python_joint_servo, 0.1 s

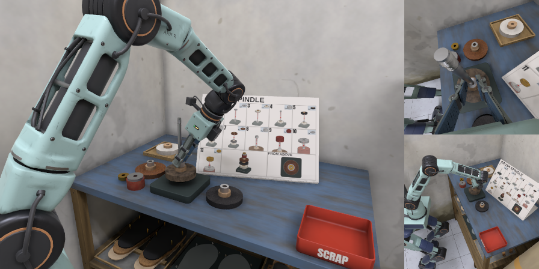R joints 2 27 14 95 29 68 -114, 477 214 104, -19 51 -84, 93 36 0, 25. Torso joints 238. Base. Camera 22 -424 443, 61 72 -31, 76 -65 0
arm.servo_j([0.038, 0.464, 0.236, 1.663, 0.499, 1.185, -1.987])
arm.gripper.move(0.025)
torso.move(0.238)
base.move(0.000, 0.000, 0.000)

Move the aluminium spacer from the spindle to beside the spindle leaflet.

arm.servo_j([0.039, 0.452, 0.237, 1.651, 0.497, 1.206, -1.975])
arm.gripper.move(0.021)
